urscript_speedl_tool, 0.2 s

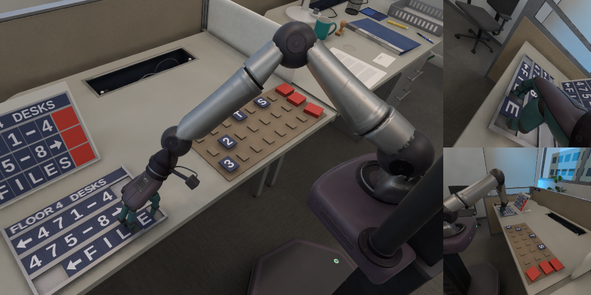R -134 772 461, -4 100 -5, -73 -6 -68, 51, tips 15 12 124, 24 78 126, 6 79 125, -10 43 56, -22 42 51. Base. Camera 794, 7 72 69, 99 -10 0

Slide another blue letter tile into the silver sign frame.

speedl(in_tool([-0.002, 0.121, 0.005, -0.16, -0.01, -0.01]), a=5)
rq_move(125)
set_thumb([-0.001, 0.008, 0.005])
set_index([0.000, 0.000, 0.000])
set_middle([0.000, 0.000, 0.000])
set_ring([0.003, -0.003, 0.008])
set_little([0.000, -0.005, 0.005])
set_base([0.000, 0.000, 0.00])
